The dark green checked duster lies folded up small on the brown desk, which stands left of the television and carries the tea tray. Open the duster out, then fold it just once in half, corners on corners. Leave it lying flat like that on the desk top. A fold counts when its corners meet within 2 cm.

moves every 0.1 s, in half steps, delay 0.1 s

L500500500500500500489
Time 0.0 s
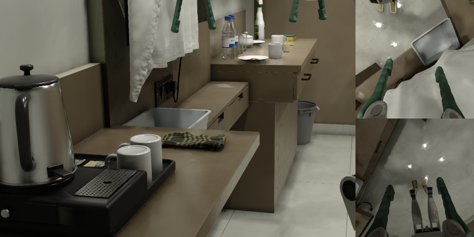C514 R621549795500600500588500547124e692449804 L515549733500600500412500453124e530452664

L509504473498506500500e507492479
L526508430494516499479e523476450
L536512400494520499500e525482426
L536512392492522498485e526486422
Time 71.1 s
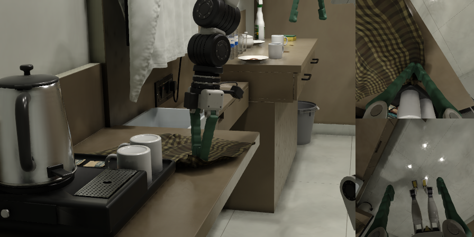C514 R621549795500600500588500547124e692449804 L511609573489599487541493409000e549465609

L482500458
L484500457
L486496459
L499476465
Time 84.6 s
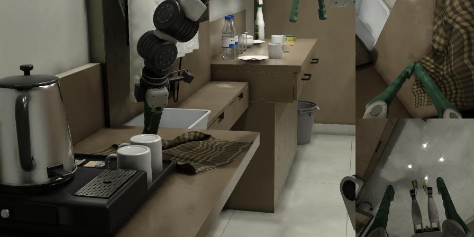C514 R621549795500600500588500547124e692449804 L482606622488591539528541413000e545477606

L500518502
L497508505
L495500513
L494500525
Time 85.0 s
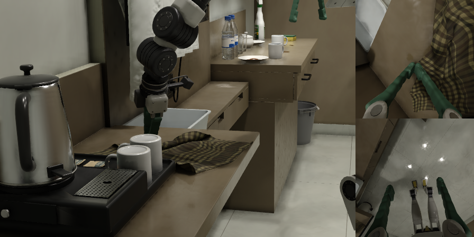C514 R621549795500600500588500547124e692449804 L481609623488591539528541413000e544480606

L493502535502500500500
L491502541
L491500541502500500500
L492500546502500500500
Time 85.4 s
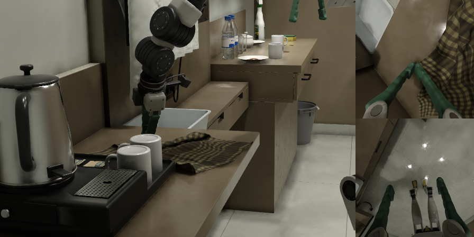C514 R621549795500600500588500547124e692449804 L479609630488591540528541413000e543480607

L494500546
L495500550504500501500
L495500550
L497500553503500503500
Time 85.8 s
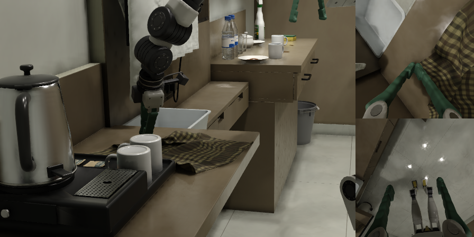C514 R621549795500600500588500547124e692449804 L478609641487590541528543414000e541480609

L499500551
L502500550504500501500
L505500547
L507500545
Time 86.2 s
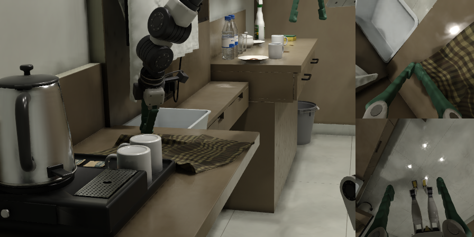C514 R621549795500600500588500547124e692449804 L478609652486589543527545415000e540481610

L508500541502500500500
L510500542
L511500538502500500500
L507500522502500500500
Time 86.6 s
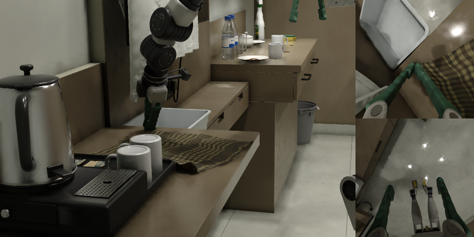C514 R621549795500600500588500547124e692449804 L480609661486589544527546416000e539481611

L502500507
hold
hold
hold
hold
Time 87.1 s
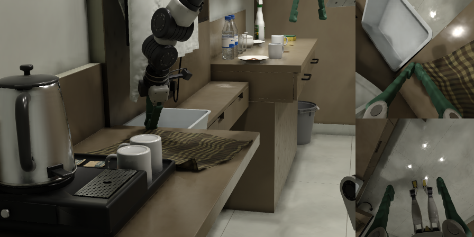C514 R621549795500600500588500547124e692449804 L480609663486588545527547416000e539481611

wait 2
L500494500
L502484499
L513466489498506500500
L528452478496512501500
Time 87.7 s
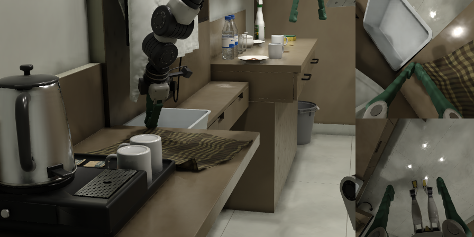C514 R621549795500600500588500547124e692449804 L481607662486588544527547416000e540480610

L541452467496518501500
L551460462494524500500
L561472456492526500500
L570482452492528500500
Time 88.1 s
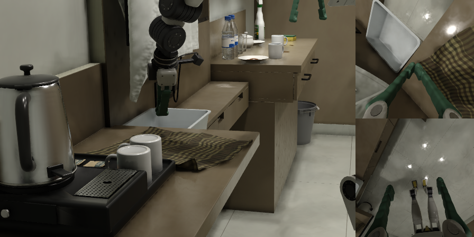C514 R621549795500600500588500547124e692449804 L491597655491590542513543411000e546470608

L577490448492528498500
L583496443492528498500
L588502438492528500500
L590504439492528500500
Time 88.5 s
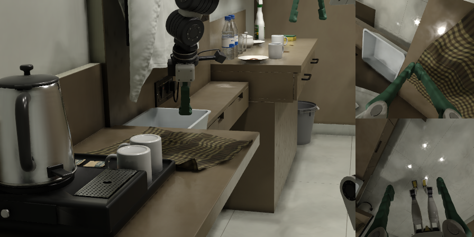C514 R621549795500600500588500547124e692449804 L508596643499593537494537407000e553460608

L590506439492528500500
L587510442492530500500
L583514443490530499500
L576518447490530499500
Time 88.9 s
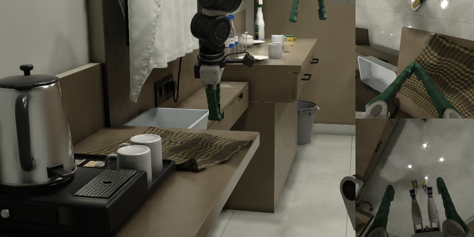C514 R621549795500600500588500547124e692449804 L527597630506595531474531409000e557454609

L563522454492528498500
L551528463492524498500
L538536473494514499500
L527540482498506500500
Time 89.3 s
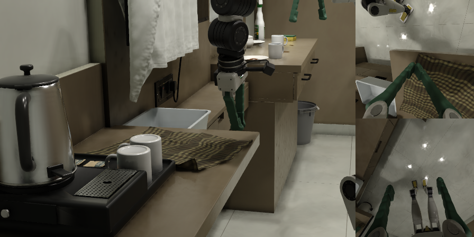C514 R621549795500600500588500547124e692449804 L540603621512597523457526414000e556453610

L513532489
L505524495
L500514500
L501510502
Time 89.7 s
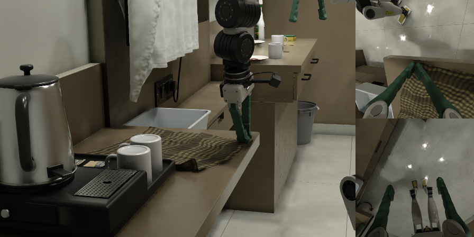C514 R621549795500600500588500547124e692449804 L543609619512597523456526414000e553458609

L500504506
L498502514
L498502524
L500500531
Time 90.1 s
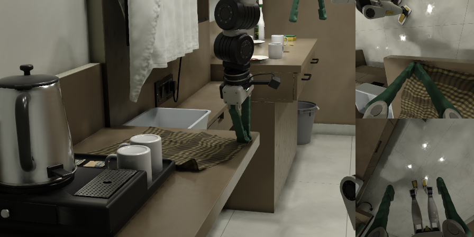C514 R621549795500600500588500547124e692449804 L543610621512597523456526414000e552460609

L499500535
L501500535
L501500537
L499500535
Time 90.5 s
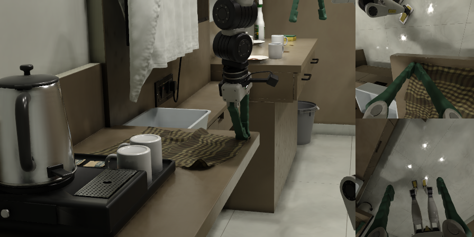C514 R621549795500600500588500547124e692449804 L543610629512597523456526414000e551459610

L499500520
L500500506
hold
hold
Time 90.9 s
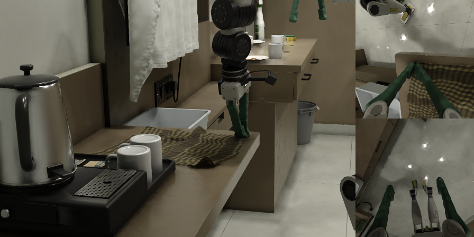C514 R621549795500600500588500547124e692449804 L543610633512597523456526414000e550459611

hold
L500494500
L499484498
L491468479497504503500
L479454460495512505500
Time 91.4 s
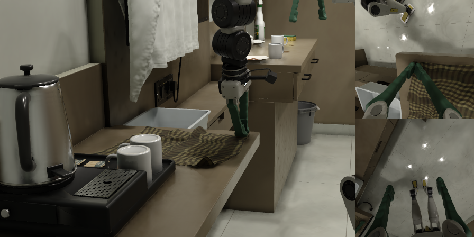C514 R621549795500600500588500547124e692449804 L543608632512597523456526414000e551458611

L469456443492516506500
L460466430490518508500
L453480418490520508500
L451490411490522508500
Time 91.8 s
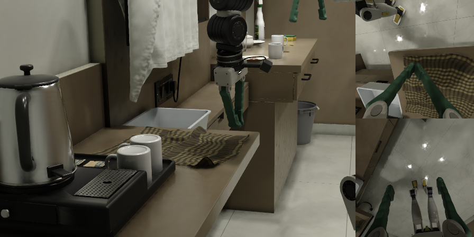C514 R621549795500600500588500547124e692449804 L537599621509598516446519418000e555450614

L451500411490520508500
L452508413489518510500
L454516420489518510500
L457520425490516508500
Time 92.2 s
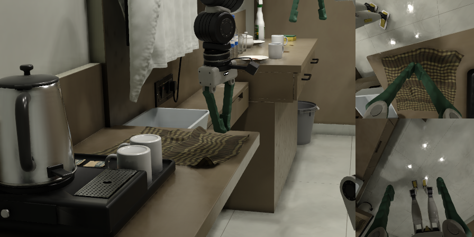C514 R621549795500600500588500547124e692449804 L526599602505600508433509426000e552452615

L462524430492516508500
L466524438492514506500
L478514463495510505500
L493504488
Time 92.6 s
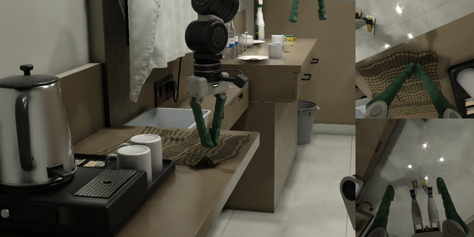C514 R621549795500600500588500547124e692449804 L518604586501600502424502435000e548460613

L500498498498500501500
hold
L500504498
L498518485500502500500
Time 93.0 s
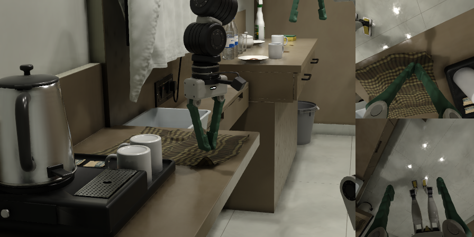C514 R621549795500600500588500547124e692449804 L517604585500600500423500436000e548460613

L495530472500504500500
L494528466500504500500
L495516462500504500500
L498506460500504502500
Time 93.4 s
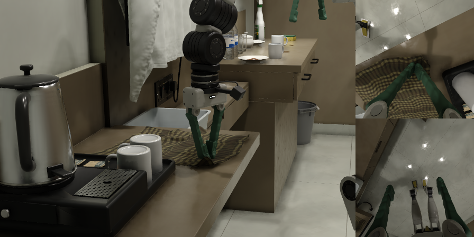C514 R621549795500600500588500547124e692449804 L516609579500600500422500438000e546466611

L500502459500504500500
L498502458500506500500
L498502458
L498502458
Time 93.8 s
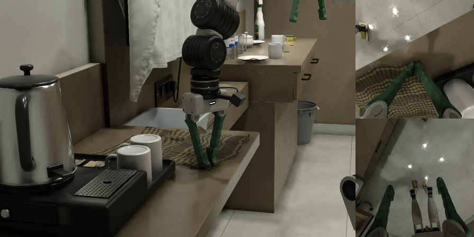C514 R621549795500600500588500547124e692449804 L516610571500600501420501441000e546470608

L500498461
L498490468
L497478479498502500500
L493464494498506500500
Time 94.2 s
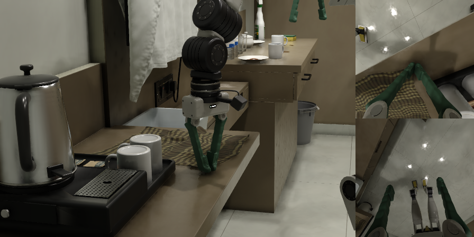C514 R621549795500600500588500547124e692449804 L516609562500600501419501441000e547473606

L492458506500510500500
L496472507500508500500
L499490504
hold
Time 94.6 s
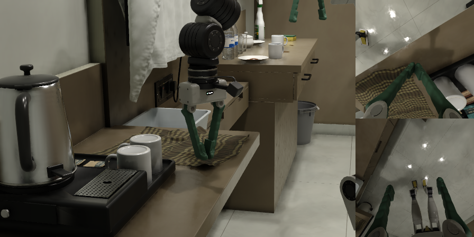C514 R621549795500600500588500547124e692449804 L515602562500600500416500446000e547468608

hold
L484484537500504500510
L467468574500510500512
L455466588500514500500
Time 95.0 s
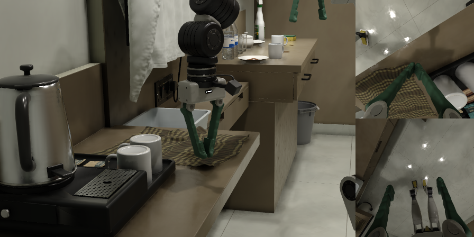C514 R621549795500600500588500547124e692449804 L513601566500600500415500447000e547466610

L445472585500514500515
L431482575502516500500
L419486566502516500503
L410492560502514500500
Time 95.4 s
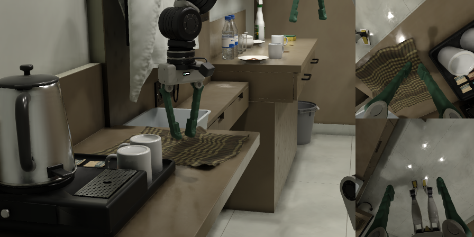C514 R621549795500600500588500547124e692449804 L501594583500600500410500456018e543459619

L404498552500514500503
L398504542500514500500
L396510533500512500500
L400516526500512500500
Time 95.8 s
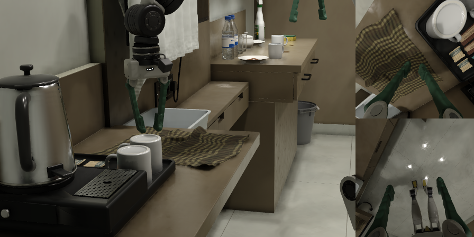C514 R621549795500600500588500547124e692449804 L480594594500600500406500466024e535465625

L404520519500512502500
L412526514500510502500
L422528513500508502503
L451522506500504502503
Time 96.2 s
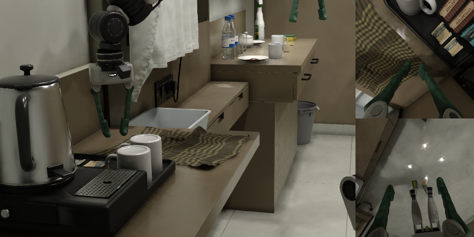C514 R621549795500600500588500547124e692449804 L460598599501600500403501475024e526483630

L475512502500502502503
L485506500
L487506501
L487510503
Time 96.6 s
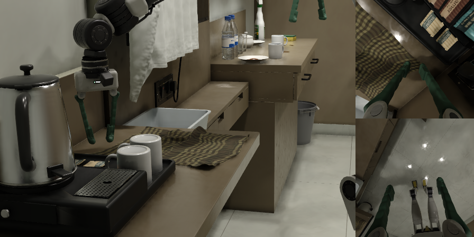C514 R621549795500600500588500547124e692449804 L452601600501600500403501477027e523494632

L487510503
L489508501
L489506501501502502500
L487506503
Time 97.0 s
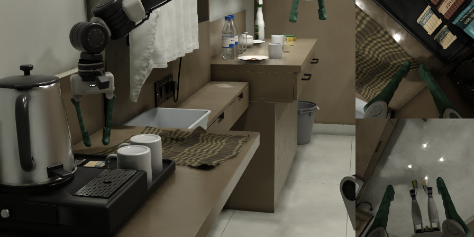C514 R621549795500600500588500547124e692449804 L450603600501600500403501477027e523499633

L487508503
L490508498
L493504496
hold
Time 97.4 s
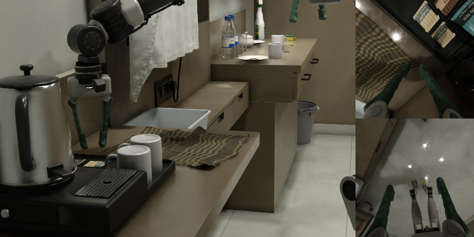C514 R621549795500600500588500547124e692449804 L448604601500600500403500478027e522503633

L500500500500500500500
hold
hold
L500506500500506500500
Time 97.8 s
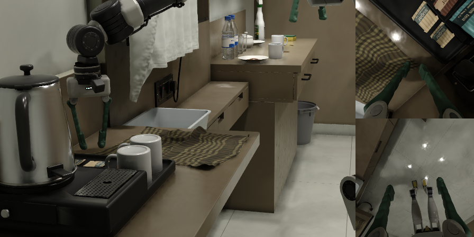C514 R621549795500600500588500547124e692449804 L447605600500600500403500478027e522504633

L500510500500510500500
L500512498500510498500
L500514498500510498500
L501514496500510500500
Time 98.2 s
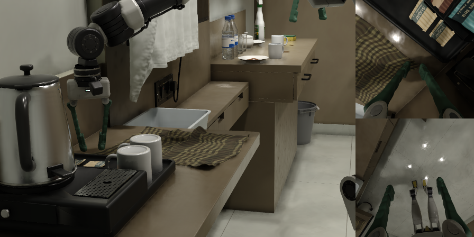C514 R621549795500600500588500547124e692449804 L447606601500600500401500483027e522506633

L500512498500506500500
L500510500
L500508500
L498506500500500500492
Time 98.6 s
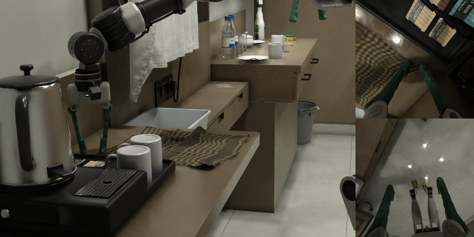C514 R621549795500600500588500547124e692449804 L448609600501600500401501488027e522508633

L500504500
L502502500500500498490
L504502501500500498490
L502502499500500500492
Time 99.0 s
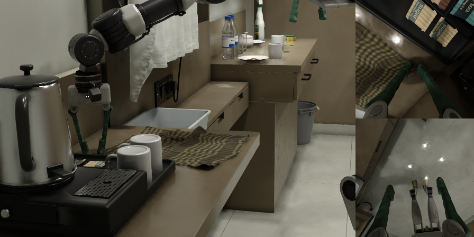C514 R621549795500600500588500547124e692449804 L448610600501600500401501488017e522509633

L504502501
L504500501500500500495
L504500501
L504502501
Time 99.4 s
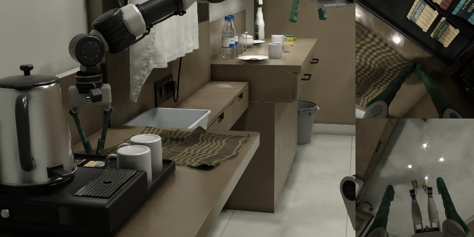C514 R621549795500600500588500547124e692449804 L449610600501600500401501488000e522509633

L506502501
hold
L504498501
L502496499
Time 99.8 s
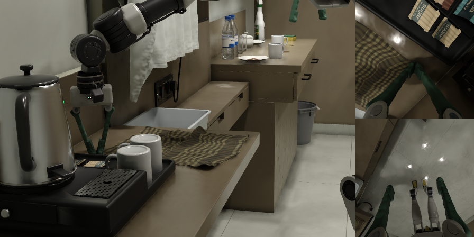C514 R621549795500600500588500547124e692449804 L449610600501600500401501488000e522507633

L500490500
L504486499e500486500
L506482500e499486498
L511480497e501490496
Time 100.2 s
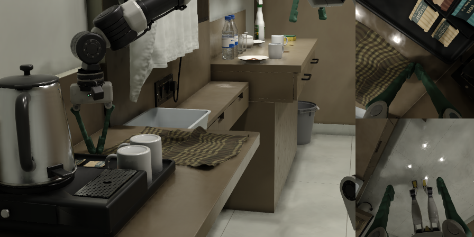C514 R621549795500600500588500547124e692449804 L449608600501600500401501488000e522504633

L509478498502500500500e503492495
L507486498e503498495
L504496501e499502496
Le500502498
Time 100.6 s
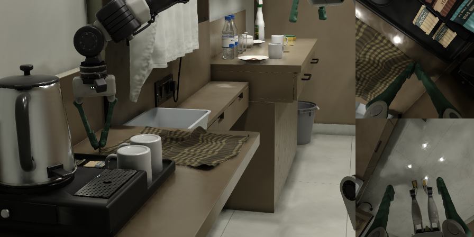C514 R621549795500600500588500547124e692449804 L451604600501600500401501488000e522502632

hold
hold
hold
hold
L511484499
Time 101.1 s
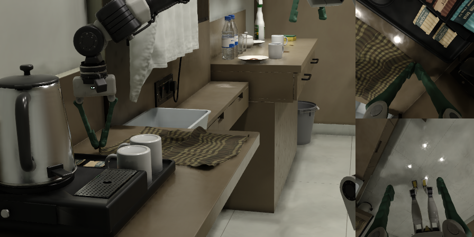C514 R621549795500600500588500547124e692449804 L452604600501600500401501488000e523502632

L521468499
L518472501e498474510
Le500496502
hold
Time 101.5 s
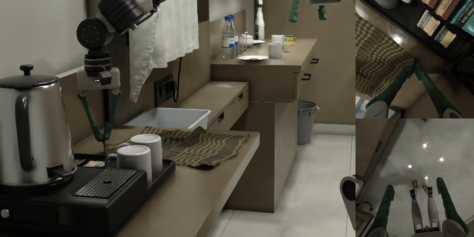C514 R621549795500600500588500547124e692449804 L454600600500600500401500488000e522497634

hold
hold
hold
hold
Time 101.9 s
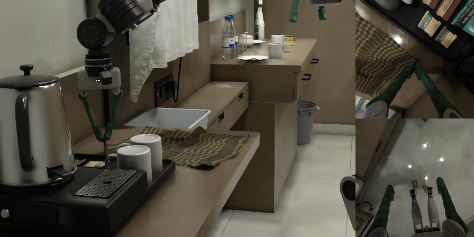C514 R621549795500600500588500547124e692449804 L455600600501600500401501488000e522497634

L500498502
hold
hold
hold
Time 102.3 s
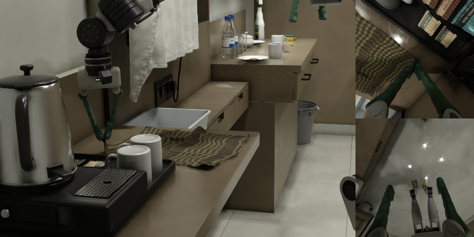C514 R621549795500600500588500547124e692449804 L455599600501600500401501488000e522497634

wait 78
L498502500
L492512500
L487522501500500500513
L487520501
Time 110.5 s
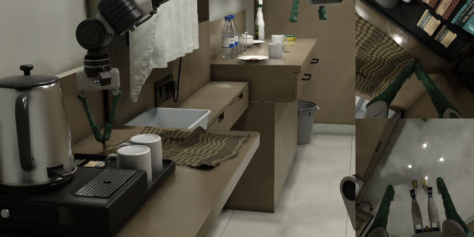C514 R621549795500600500588500547124e692449804 L454601600501600500401501488000e522499633

L494512500
L498506500
L500506500
L500510500
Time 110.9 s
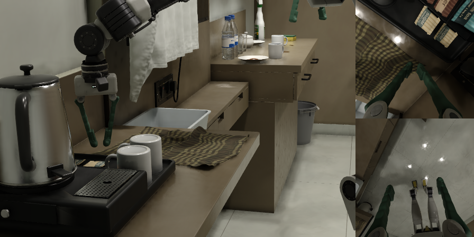C514 R621549795500600500588500547124e692449804 L452604600501600500401501488013e523502632

L498512500
L498512500
L500510500
L500506500
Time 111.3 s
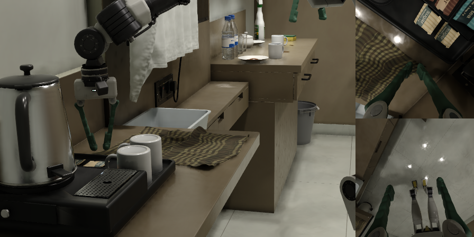C514 R621549795500600500588500547124e692449804 L452606600501600500401501488013e523503632

hold
hold
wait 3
L500502500
hold
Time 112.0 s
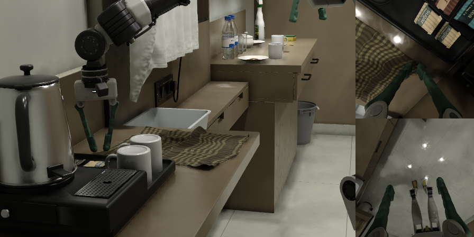C514 R621549795500600500588500547124e692449804 L452607600501600500401501488013e523504632

hold
L498500500
hold
L500500500500498500503
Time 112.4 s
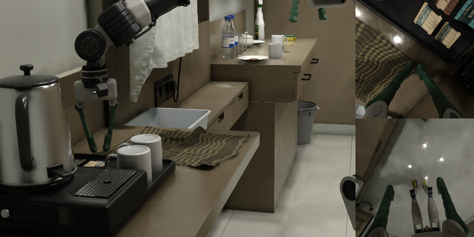C514 R621549795500600500588500547124e692449804 L452607600501600500401501488013e523504632

L497500503500486500500
L492498506500472500507
L490498508500464500500
L490498508500464500503
